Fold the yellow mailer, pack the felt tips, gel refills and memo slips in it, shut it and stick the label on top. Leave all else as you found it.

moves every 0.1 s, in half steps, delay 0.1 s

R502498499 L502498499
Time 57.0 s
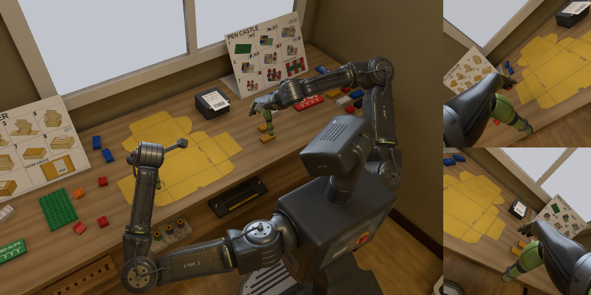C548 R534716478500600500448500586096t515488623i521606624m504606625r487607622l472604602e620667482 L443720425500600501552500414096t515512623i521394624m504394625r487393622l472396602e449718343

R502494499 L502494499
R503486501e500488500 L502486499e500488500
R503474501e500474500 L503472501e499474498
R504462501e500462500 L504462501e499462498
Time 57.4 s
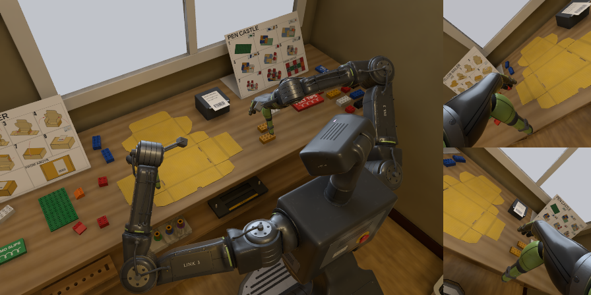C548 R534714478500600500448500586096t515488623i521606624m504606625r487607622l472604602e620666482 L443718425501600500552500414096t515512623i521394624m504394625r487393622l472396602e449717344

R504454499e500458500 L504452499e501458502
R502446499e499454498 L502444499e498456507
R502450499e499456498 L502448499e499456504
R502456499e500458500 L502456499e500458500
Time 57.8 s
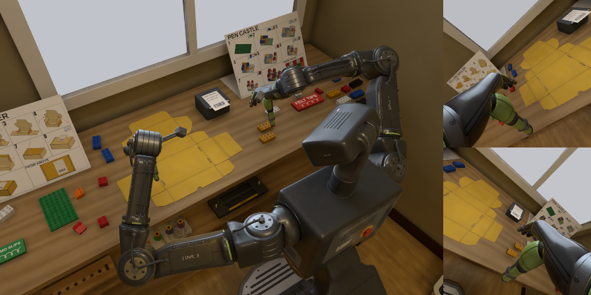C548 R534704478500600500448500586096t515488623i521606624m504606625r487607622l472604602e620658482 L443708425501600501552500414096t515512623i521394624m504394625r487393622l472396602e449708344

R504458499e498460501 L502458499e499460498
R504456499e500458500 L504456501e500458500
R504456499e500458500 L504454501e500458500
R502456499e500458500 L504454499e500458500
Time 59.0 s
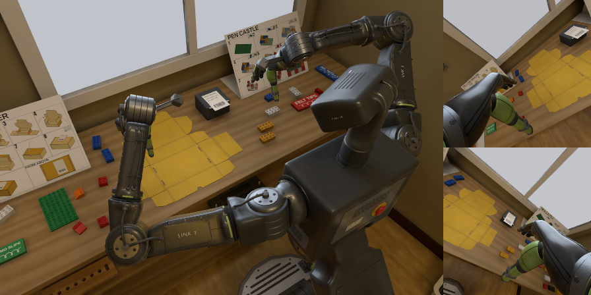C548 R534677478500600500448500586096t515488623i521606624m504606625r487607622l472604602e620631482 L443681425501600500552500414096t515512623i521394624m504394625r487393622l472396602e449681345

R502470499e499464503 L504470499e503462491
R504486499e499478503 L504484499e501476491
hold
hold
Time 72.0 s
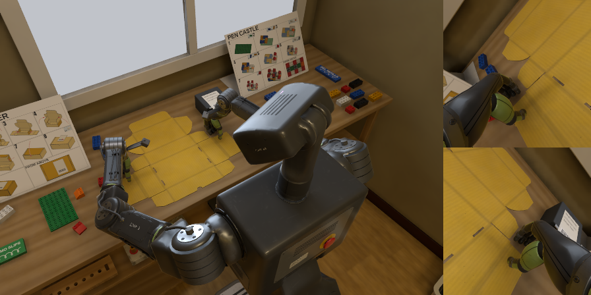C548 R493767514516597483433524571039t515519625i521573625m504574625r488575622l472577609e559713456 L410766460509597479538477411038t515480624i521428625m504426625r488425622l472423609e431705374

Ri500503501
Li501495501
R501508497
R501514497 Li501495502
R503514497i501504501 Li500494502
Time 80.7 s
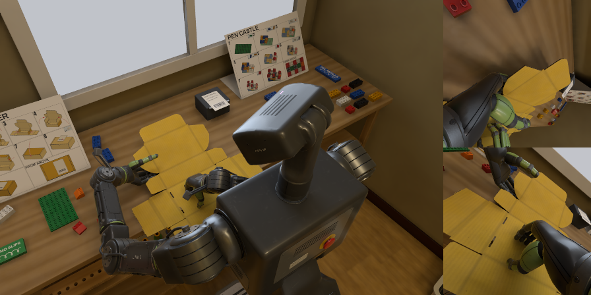C548 R475767432491599494444500583048t515515624i521578625m504579624r488578622l472578609e566744420 L437749462583500555523409465081t514501624i521405625m504405625r488405622l473405607e434724355

R511522494t500494500i500508500m500506502r500508500l500508500 L517472475525514519500
R509522495i500507500m500506502r500508500 L515478474525516519500
R509520495t500496501i500506500m500508503r499509500l500504500 L516484473525516519500m500502500
R511518494t500496500i500502500m500508503r499507500 L516486473525516519500i499501500m500502501r500502499l500498499
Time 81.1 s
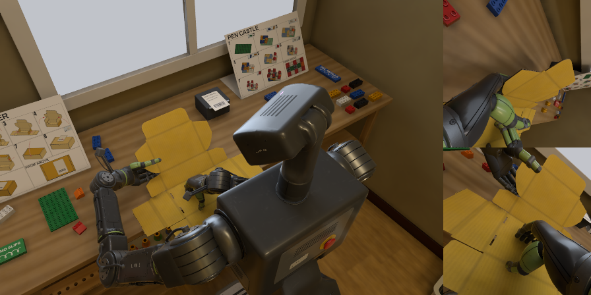C548 R476768431491599494444500583059t515510624i521586625m504582623r488584621l472587609e567744420 L440744456588503546531422446081t514501624i521405626m504404625r487404622l472406607e434726348

R510518492t500494500i500502500m500511503r499508500l501501500 L516486472525516519500m500503501
R510520492t500494500m500512503r500502500l501502499 L517490469525516519500r500503500
R511518494t500495500i500503500m500514503r500501500l500503499 L517492469525516519500i500502500
R511518494t500498500m500514503 L515496470523516520500m499503500
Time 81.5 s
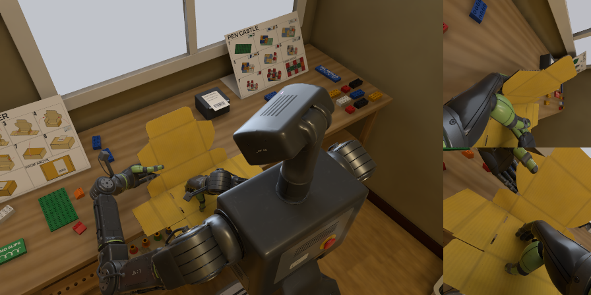C548 R476768430491599494444500583068t515504624i521589625m504586623r487593621l473590609e567744419 L443741450592508537534439428081t514501624i520406626m504405626r488404621l473406608e435728342

R509520495t500497500i500504500m500516503r500501500l499505498 L516500472523516520500
R509520497t500498500m500515502 L516502472523518520500m499503499
R509520497t500497500i500504500m500517502r501503500l500504498 L516502472522518520500r500502500
R508520497t500498500m500517501 L514506472522516520500
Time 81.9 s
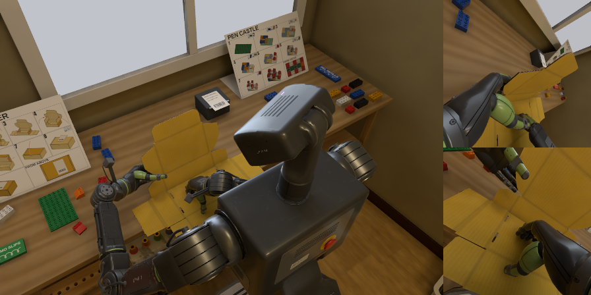C548 R477767429491599494444500583077t515500625i521593626m504591625r487593621l472592608e568744419 L446741443595516528533459415080t514501624i521406626m504405626r488405621l473406608e436730338

R508520497t500496500i500504500m500519501r500504500l500506498 L513508475522516522500i501500500
R508522499m500519500 L513508477522516522500
R506522500t500497500i500503500m500520500r500504500l499505498 L513508477520516523500
R507522502t500498500m501520499 L511510477518518523500
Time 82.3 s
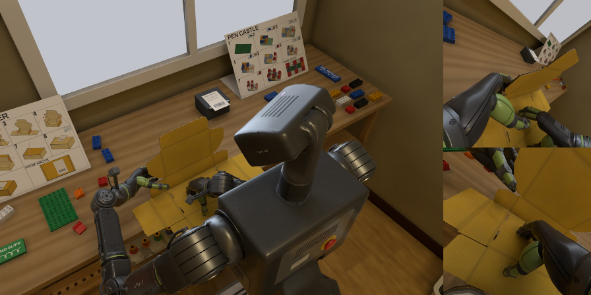C548 R478767428491599495444499583085t515496624i521597626m504596625r487597622l473597606e568745418 L449743437594528521527480406080t514501624i522406625m504406625r488406621l473406607e438732334

R507522502492498494500t500498500i500502500m501520499r500503500l500502499 L508512480516520524500i499500499m500502500
Rt500498500m501519498 L507512483515520525500i499500500r500499500
R505520503 L507510483515520525500
Rm500506499 L509510482515520525500
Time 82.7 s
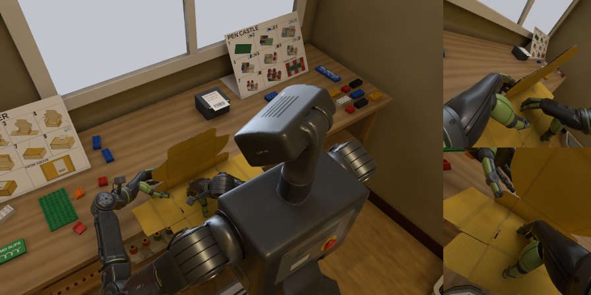C548 R478768427491599495444499583096t515494624i521600625m505610625r488601622l472599605e569745418 L451745432590543513516497401080t514501624i521405625m504406625r488407621l473406607e438732332

Rm499497501 L509508482515518527500i499502500m500502501
R506516504m499490502 L509508482513518527500
Rm499488502 L509510482511520528500
L510510480509520528500m500503500
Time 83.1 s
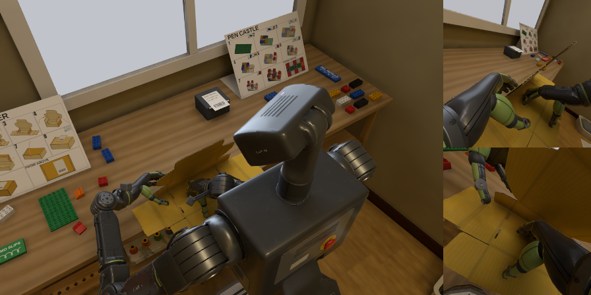C548 R478768427491599494444499583096t515493624i521600626m505613624r487600622l473599605e569745418 L452748428581558507501510401081t514501624i521404625m504405626r488406621l473406607e437731330

Rm499489502 L510510480509518527500i500503501
L508506487505512515500
Rt500504501i500498500m499495502 L504500499501502504500
Rt500510502i500495501m499493502 L499494509494492489500i500503500
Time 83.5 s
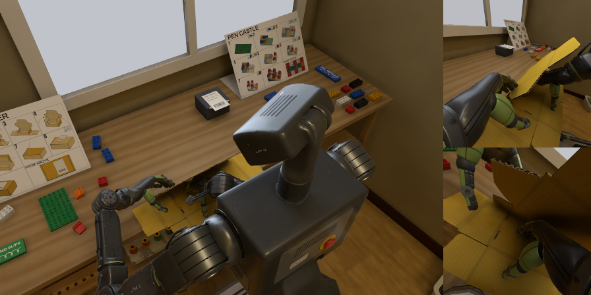C548 R478768428491599494444499583096t515492624i521600626m505610623r487601622l473599605e569745418 L453750424570571502487516402080t514501624i521405625m504406626r488406621l473406607e436730328

Rt500516503i500493502m499491503 L495488516489486478500
Rt500515502i500494501 L492486522487482473500m500501500
Rt500510501 L492486522487480473500
Rt500509500i500496500 L494488519487480473500i501501500m500499500
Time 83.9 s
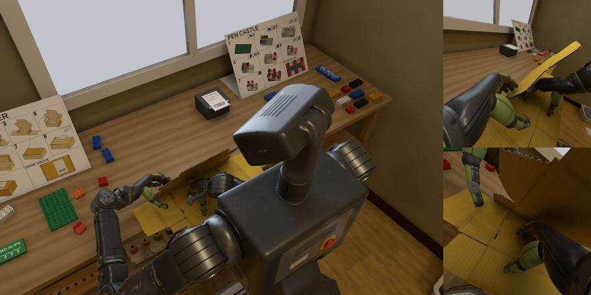C548 R478768428491599494443500582084t515503627i521594627m505611623r487601621l473599605e569745418 L452748427578562505497511401078t514501624i521407625m504408625r488406621l473406607e436731330

Rm499490502 L496488518485480473500i501500500
Rt500504500i500499500 L496488520485482473500
Rt501500500i500501500 L495488523485482473500
Rt500497500i500503500m499491502 L493488523484482476500m500499500
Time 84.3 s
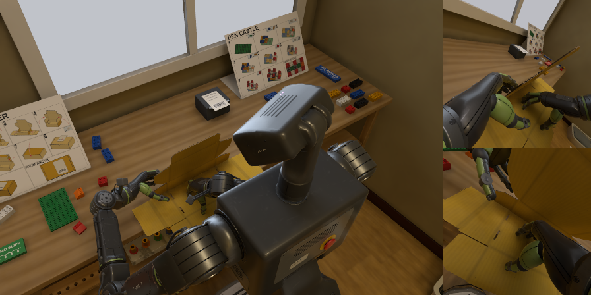C548 R478768428491599494443500583079t515507626i521592627m505610624r487601621l473599605e569745418 L451745431588546511513499401079t514501624i521407625m504406625r488406621l473406607e438732332

Rt500494500i500504500m499492502 L491490524482482477500i500500501
Rt500493499i500505499 L491490524482482477500i500499501
Rt500497499i500502499 L491490524480482477500
Rt500504500i500498500m499491502 L486490522478482478500
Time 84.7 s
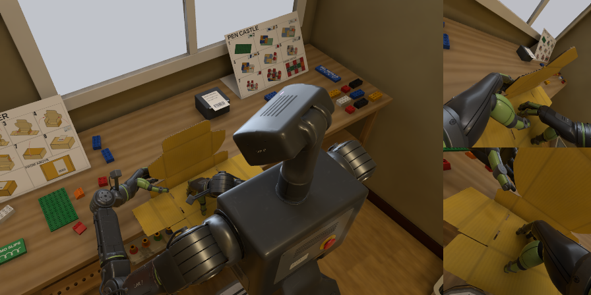C548 R478768428491599494443500582086t515502627i521596627m505610623r487601621l473599605e569745418 L449743436594530518524482405080t514501624i521406626m504405625r488406621l473406607e438732334

Rt500508501i500496501m499490503 L479492520478482478500i500500499
Rt500505501i500498501m499491503 L473494520478482480500m500501500
Rt500501500i500501500m499491502 L473494520477484480500
Ri500501500 L468496519477484480500
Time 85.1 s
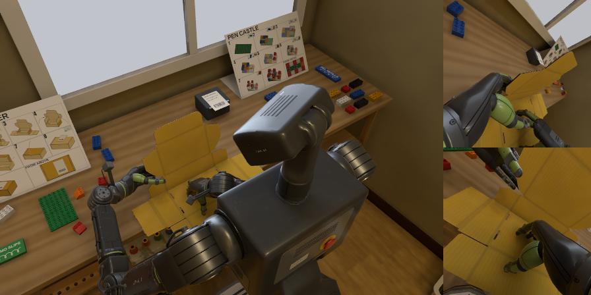C548 R478768428491599494443500582083t515504626i521594627m505610624r487601621l473599605e569745418 L444741441595518527532463413080t514501624i521406625m504405625r488405621l473406607e436730337

Rt500503500i500499500 L468498517477484482500e483484512
Rt500503500 L480500511485490488500e487488506
Rt500502500i500500499
Rt501500500 L500498500
